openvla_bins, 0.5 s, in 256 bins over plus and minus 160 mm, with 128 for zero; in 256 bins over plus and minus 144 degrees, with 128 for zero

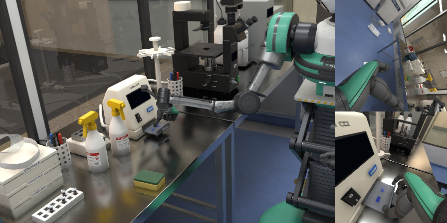R -31 46 1656, -30 75 58, 54 -37 76, 43, tips 16 7 119, 15 87 120, 6 44 73, -10 40 64, -22 40 57. L 462 89 1070, -80 -5 60, 46 -69 55, 96, tips 15 12 123, 21 -106 124, 4 -106 125, -13 -107 122, -28 -104 102. Camera 764, -8 -91 -40

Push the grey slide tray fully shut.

148 145 121 137 122 140 116 128 128 128 128 128 128 128 128 128 128 128 129 128 127 128 128 128 128 128 128 128 255 128 128 128 128 128 128 128 128 128 128 128 128 128 128 128
